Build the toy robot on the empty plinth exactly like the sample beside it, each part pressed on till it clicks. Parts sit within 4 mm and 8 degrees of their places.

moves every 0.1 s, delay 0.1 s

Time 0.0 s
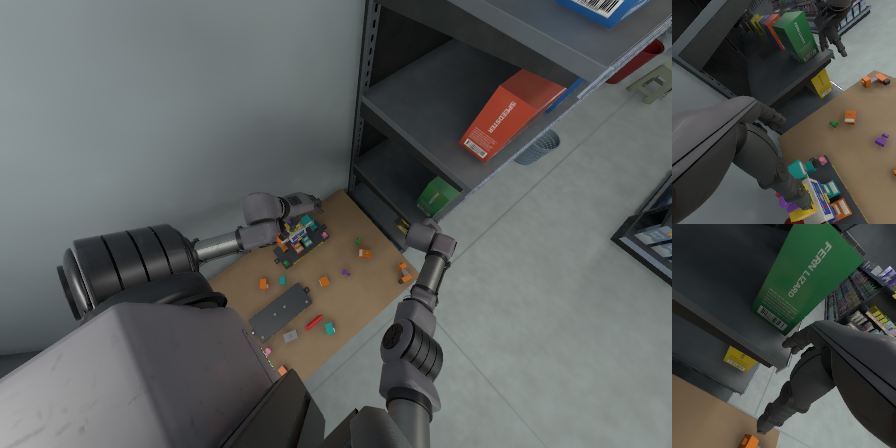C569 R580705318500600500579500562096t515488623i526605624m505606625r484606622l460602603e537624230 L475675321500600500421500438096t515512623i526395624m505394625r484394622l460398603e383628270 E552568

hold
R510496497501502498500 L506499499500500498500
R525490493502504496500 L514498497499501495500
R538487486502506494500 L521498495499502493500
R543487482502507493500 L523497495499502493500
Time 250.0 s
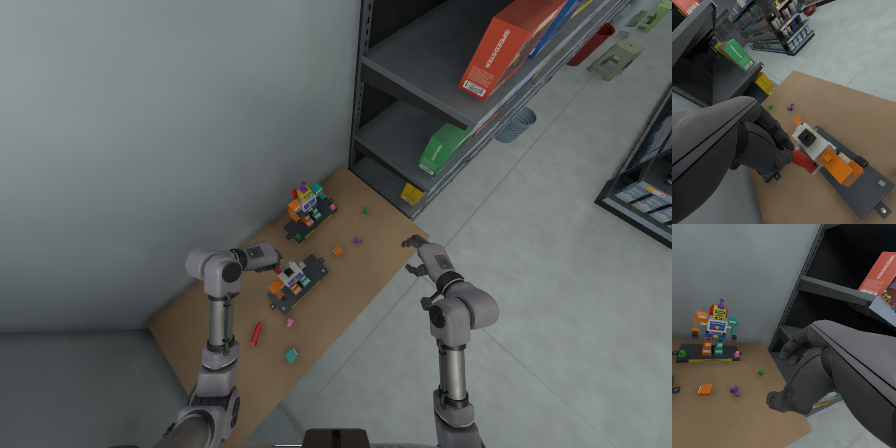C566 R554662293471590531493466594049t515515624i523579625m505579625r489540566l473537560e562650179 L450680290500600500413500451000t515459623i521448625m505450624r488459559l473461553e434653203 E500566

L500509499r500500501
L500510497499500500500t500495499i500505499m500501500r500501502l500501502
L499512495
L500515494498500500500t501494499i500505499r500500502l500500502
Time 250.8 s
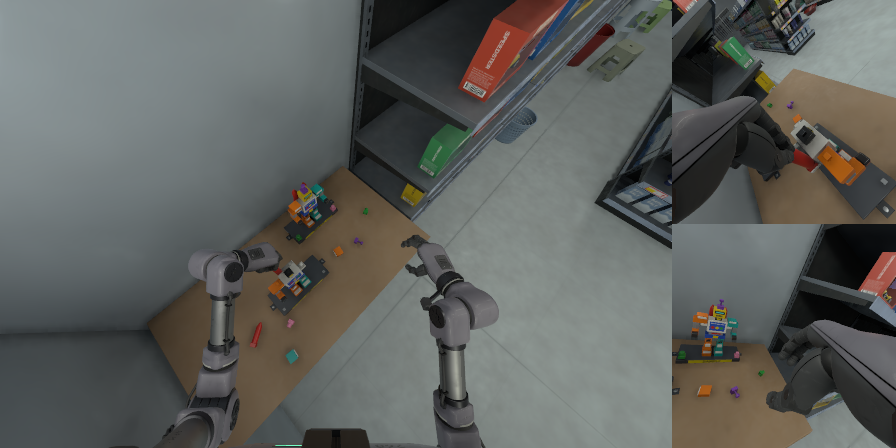C566 R554662294471590531493465594049t515515624i523579625m505579625r489540566l473537560e562650178 L449682290500600500413500450000t515460624i521452625m505452623r489459563l473461557e434653202 E500566

L502518491
L502512493498500500500
L502506495
L502499497499500500500
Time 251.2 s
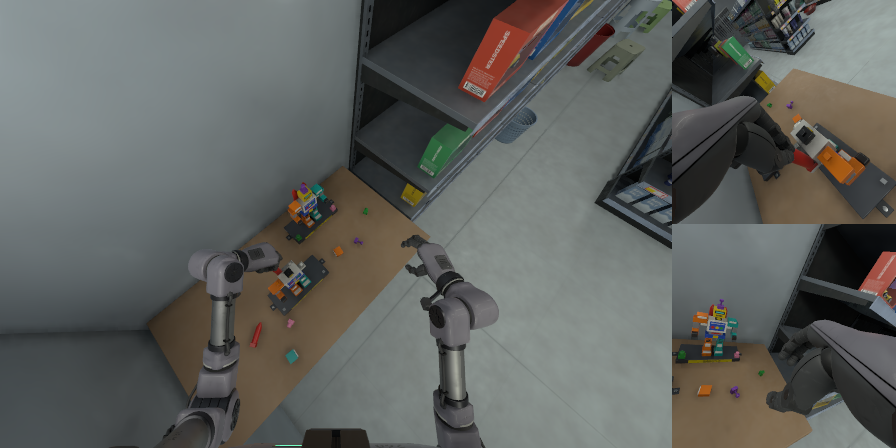C566 R554662293471590531493465594049t515515624i523579625m505579625r489540566l473537560e562650178 L449681290499600500413500450000t515460624i521451625m505451624r489459563l473461557e434653203 E500566

L502495499500500500500
L501492499t501493498i500504498
L500491499i500502499m500501499
L500495500t502492498m500502499
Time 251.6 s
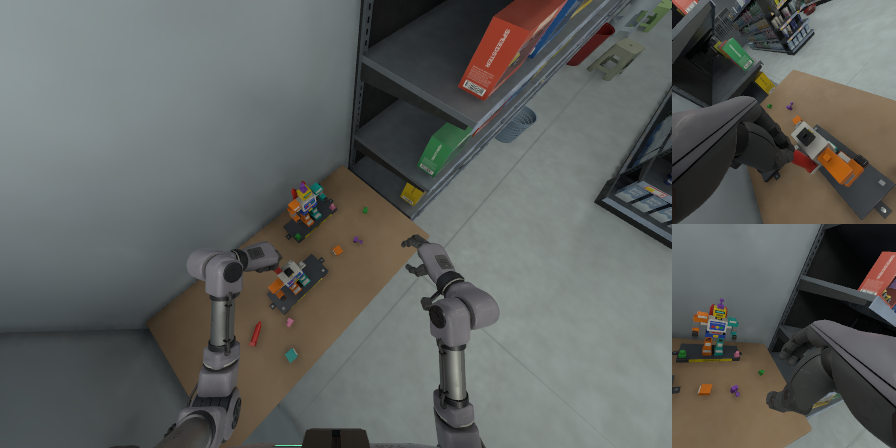C566 R554662293471590531493466594049t515515624i523579625m505579625r489540566l473537560e562650179 L450679289499600500413500450000t514459624i520452625m505451624r489459563l473461557e434653203 E500566

Lt502490497i500503499
Lt502489496i500503498m500503498
Lt502490497m500503499
Lt502488496i500504498r500500499
Lt502491497i500503498m500502499r500500497l500500498
Lt501497499i500499500m500499500
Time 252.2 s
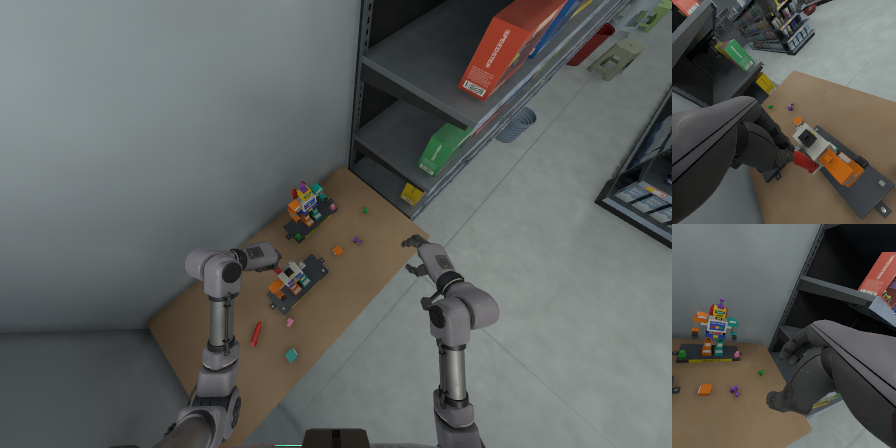C566 R554662293471590531493466594049t515515624i523579625m505579625r489540566l473537560e562650179 L450678289499600500413500450000t514459624i521451625m505451624r489459563l473461557e434653204 E500566

Lt501498499r500500499l500500499
Lt501497499r500500501l500500501
Lm500501500l500500501
L496498493499504500500i500497500m500500501
L488492477496514502500t501505500i501489502m500492501r500500502l500501501
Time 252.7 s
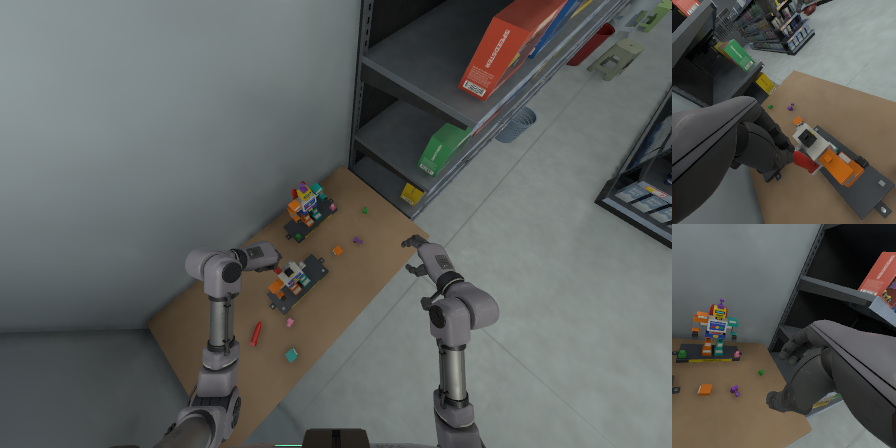C566 R554662293471590531493466594049t515515624i523579625m505579625r489540566l473537560e562650179 L450678289500600500413500451000t513460624i521451625m505451624r489459561l473461556e433653203 E500566

L480493463494522504500t501516500i502479501m500481501r500500504l500501503
L477505456493525503500t501520500i502477501m500478500l500501503
L477521454493524502500i502481499r500500503
L478532456493521500500i501491499l500500501
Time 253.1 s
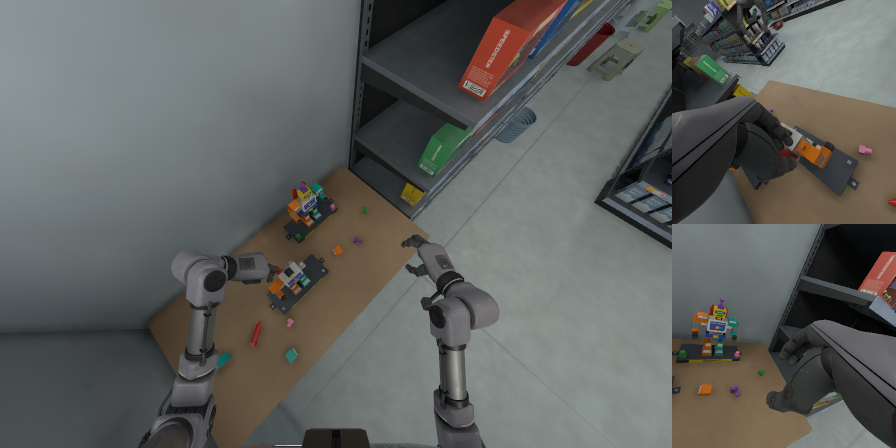C566 R554662293471590531493466594049t515515624i523579625m505579625r489540566l473537560e562650179 L443677277495600494404493474024t515473624i522434627m505434625r489459565l473463558e420650199 E500566

L481537461494518498500
L482540465495516497500
L483543467496514497500t500499500i500501499
L484545468497512497500
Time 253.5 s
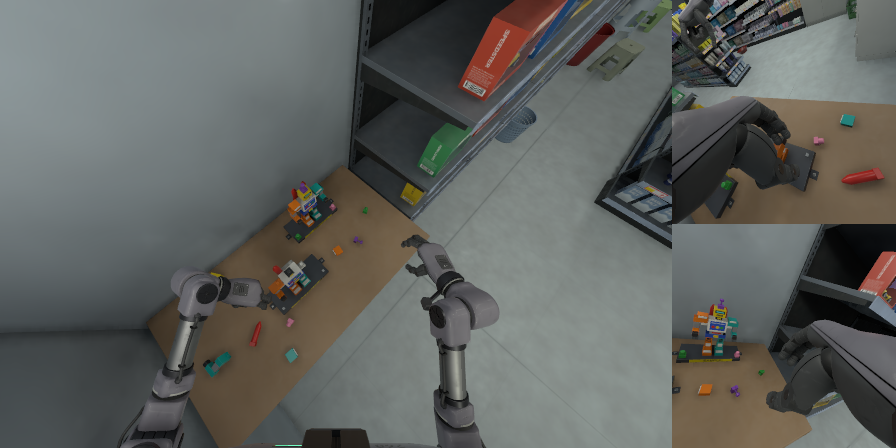C566 R554662293471590531493466594049t515515624i523579625m505579625r489540566l473537560e562650179 L434694258494599487400495505039t515481624i523426626m505427625r489460566l473462559e409644188 E500566

L485547470497511497500
L487549474497509498500
L490543480498507498500
L495524489499504499500
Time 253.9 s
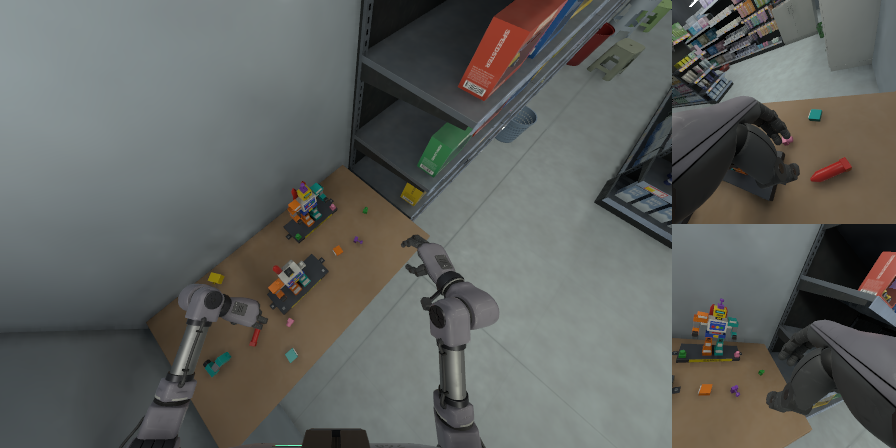C566 R554662293471590531493466594049t515515624i523579625m505579625r489540566l473537560e562650179 L428713246496599483402499519038t515479624i523427625m505427625r489460566l473462559e412645185 E500566

L498507497
hold
hold
hold
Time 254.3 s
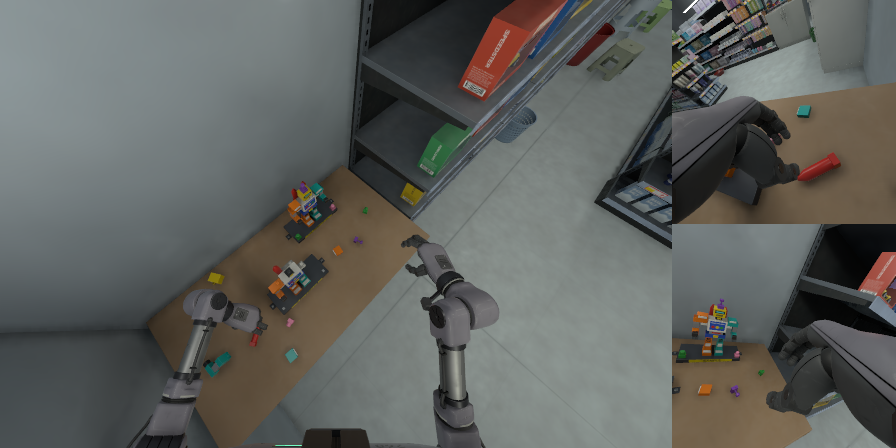C566 R554662293471590531493466594049t515515624i523579625m505579625r489540566l473537560e562650179 L427717244496598483402500521038t515479624i523427625m505427625r489460566l473462559e413645186 E500566

hold
B500504500
B500510499
B501513499
hold
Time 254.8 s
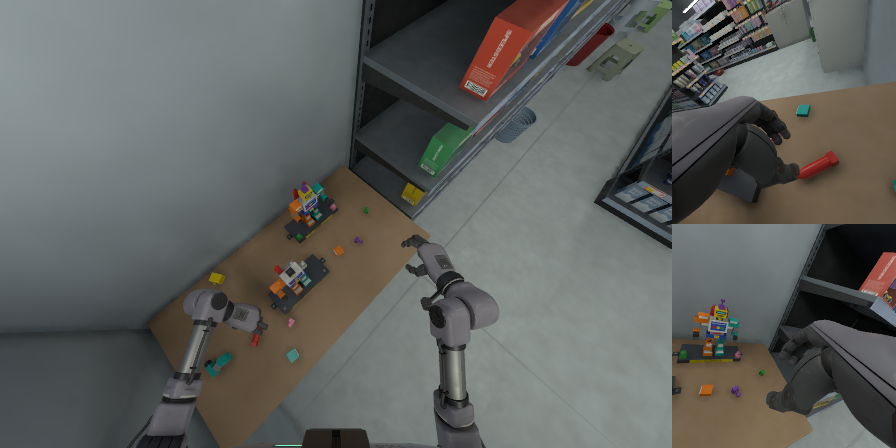C566 R554662293471590531493466594049t515515624i523579625m505579625r489540566l473537560e563650179 L427717244496598483402500521038t515479624i523427625m505427625r489460566l473462559e414645185 E500566

hold
hold
hold
hold
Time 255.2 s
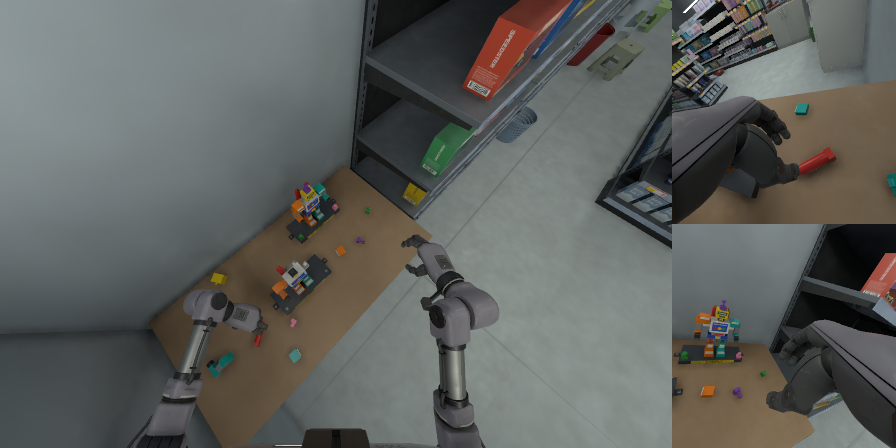C566 R554662293471590531493466594049t515515624i523579625m505579625r489540566l473537560e562650179 L427717244496598483402500521038t515479624i523427625m505427625r489460566l473462559e413645185 E500566

hold
L500503500
L500519500
L500534500
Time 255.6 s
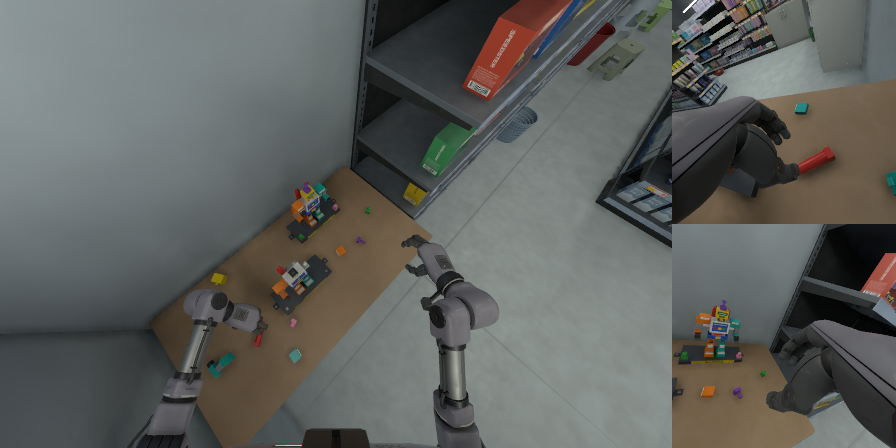C566 R554662293471590531493466594049t515515624i523579625m505579625r489540566l473537560e562650179 L427720244496599483402500521038t515479624i523427625m505427625r489460566l473462559e414646186 E500566

L501534500
L501522500
L500510500
hold
